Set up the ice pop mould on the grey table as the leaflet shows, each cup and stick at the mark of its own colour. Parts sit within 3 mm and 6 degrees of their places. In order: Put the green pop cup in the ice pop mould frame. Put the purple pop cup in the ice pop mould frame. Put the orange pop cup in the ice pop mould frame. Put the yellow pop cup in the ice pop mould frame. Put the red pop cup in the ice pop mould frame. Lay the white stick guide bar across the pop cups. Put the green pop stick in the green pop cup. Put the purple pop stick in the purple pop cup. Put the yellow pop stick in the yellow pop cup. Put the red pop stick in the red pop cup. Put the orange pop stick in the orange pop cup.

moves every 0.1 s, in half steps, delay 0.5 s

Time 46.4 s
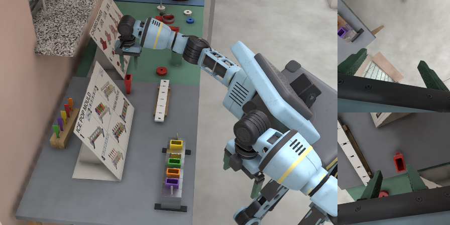C542 R459793637501600499401501515051e532753618 L555741437500600501555501417110e612710391

R498498500
hold
hold
R498512502500500500492
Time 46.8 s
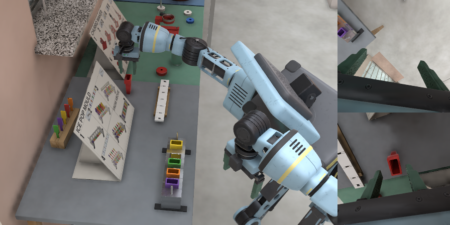C542 R457801639500600500401500511051e531754618 L555741437500600501555501417110e612710391

R497526505
R497534505
R499536504
R500532502
R500524502
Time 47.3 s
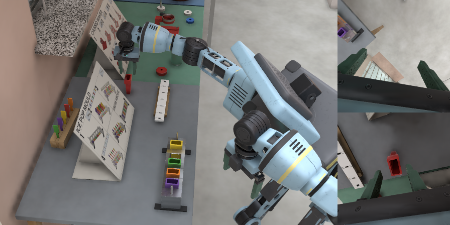C542 R457801639499600500401499511051e531754618 L555741437500600501555501417110e612710391

R500512500
R500504500
hold
R500500500500500500477
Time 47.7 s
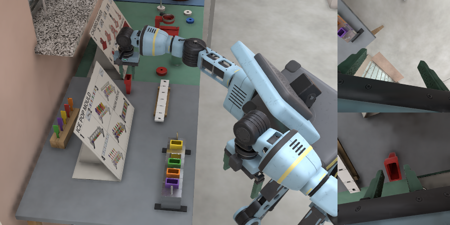C542 R457809640500600500401500511043e531755617 L555741437500600501555500417110e612710391

hold
hold
hold
hold
hold
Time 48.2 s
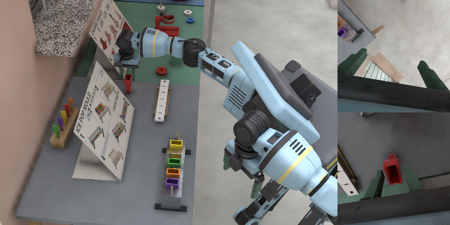C542 R457811640500600500401500511043e531755617 L555741437500600501555501417110e612710391

R500480500
R500456500
R501426494500502500500
R505406487500506500500
R511404468500512498500
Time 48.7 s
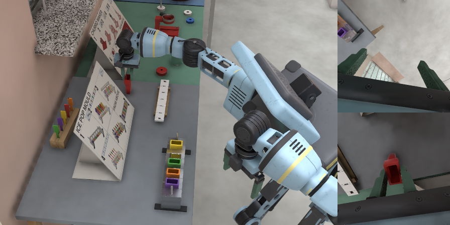C542 R457811640500600500401500511028e531755617 L555741437500600501555500417110e612710391

R517414446500518498500
R524436425500526498500
R529460410500532498500
R532480398500536498500
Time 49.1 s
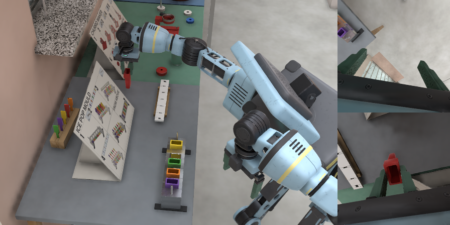C542 R457799639499600500401499512028e531754617 L555741437500600501555500417110e612710391

R532494394498536500500
R535500393498538500500
R535500393498538498500e505500505
R533500392498538498500e498494500
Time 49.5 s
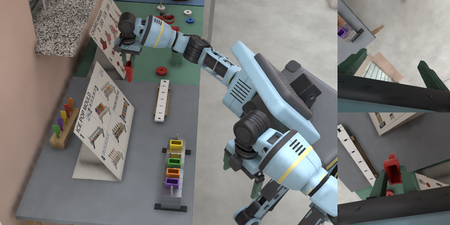C542 R461783626499600500404499528028e533753619 L555741437500600501555500417110e612710391

R535502393498538498500e493494496
R539504394498536498500e489496494
R543502395498536500500e486494491
R548502398498538500500e486492489
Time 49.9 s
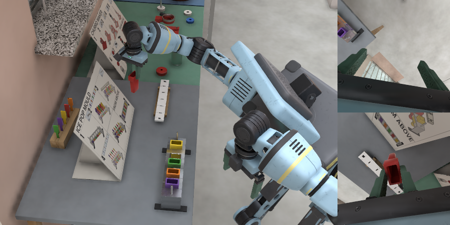C542 R468781604499600501415499553028e537756622 L555741437500600501555500417110e612710391

R552500401498538500500
R556502401498538498500
R558502402498538498500
R559502404498538498500
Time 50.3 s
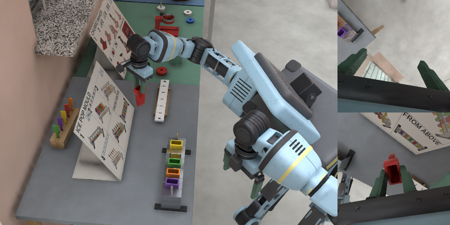C542 R475781584499600501430499572028e536755621 L555741437500600501555500417110e612710391

R561500405500536500500e464482468 Le500500500
R561500405500536500500
R563504403498538498500
R559502406498538500500
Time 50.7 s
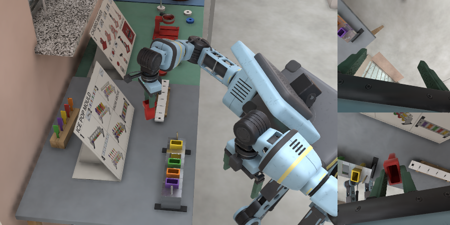C542 R487781560499600500456499590028e532753618 L555741437500600501555500417110e612710391

R555504413498534500500
R545514430498526498500
R533528450498520498500
R518536473e486508481
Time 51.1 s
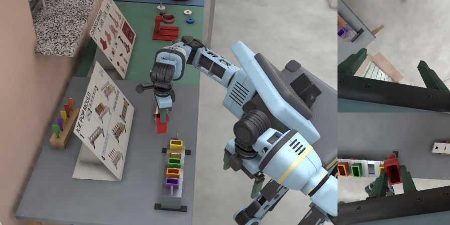C542 R500781540499600501483499598028e525748612 L555741437500600501555500417110e612710391

R506534489500504500500
R502520498
hold
R500500500
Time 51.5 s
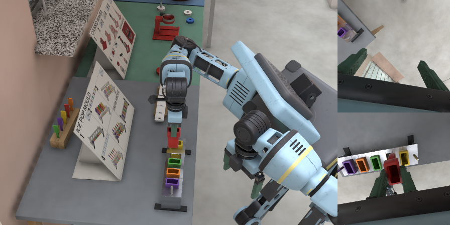C542 R510783524500600501505499600028e517742600 L555741437500600501555500417110e612710391

hold
R500502500
R500510500
R502518500
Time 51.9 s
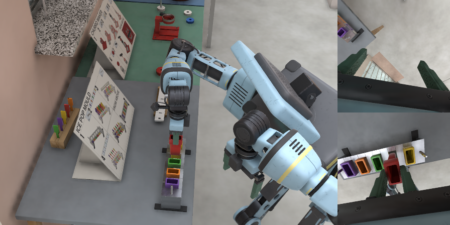C542 R512789521500600500509500600028e515743598 L555741437500600501555500417110e612710391

R500524500
R500528500
R500538500
R500550500
R500556502
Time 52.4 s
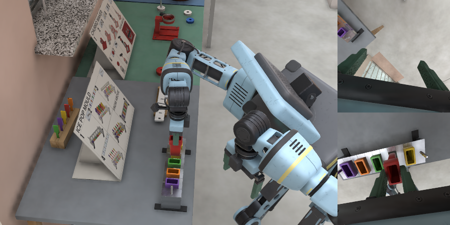C542 R512790521500600500509500600028e515743598 L555741437500600501555501417110e612710391

R500552500
R500540500
R500526500
R500512500
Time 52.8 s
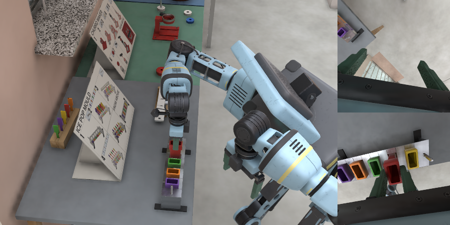C542 R512798521500600500509500600028e515745598 L555741437500600501555501417110e612710391

hold
hold
R500500500500500500510
R500500500500500500506
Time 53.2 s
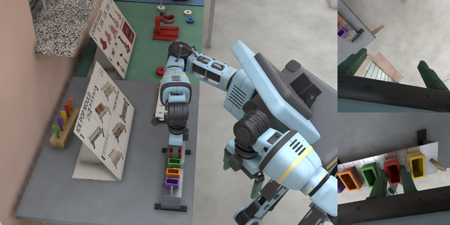C542 R512808521500600500509500600028e514748598 L555741437500600501555500417110e612710391

hold
hold
hold
hold
R500480500e500502500
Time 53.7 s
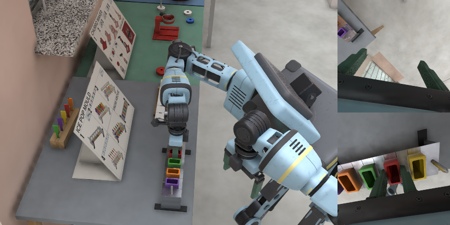C542 R512808522500600500509500600033e514748598 L555741437500600501555500417110e612710391

R500458502
R495446513500494500500
R492444527500488500532
R485464550500478500500
R477488569500468500500
R475504579500464498500
